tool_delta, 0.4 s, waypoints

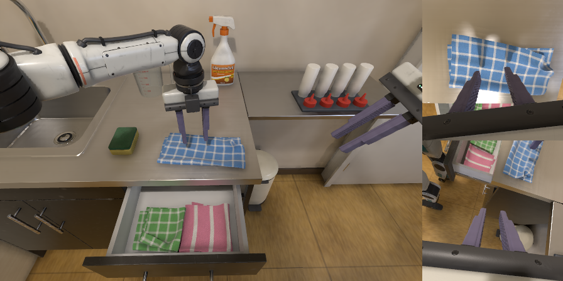R 298 315 305, -52 85 7, -11 -15 98, 28. L -47 403 406, 1 100 -1, 98 -1 18, 50. Base. Head 0 46. Camera 1370, 0 72 70, 100 0 0

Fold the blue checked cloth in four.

R483482480501498491500 L490515510501501524503 B500500500 E500500
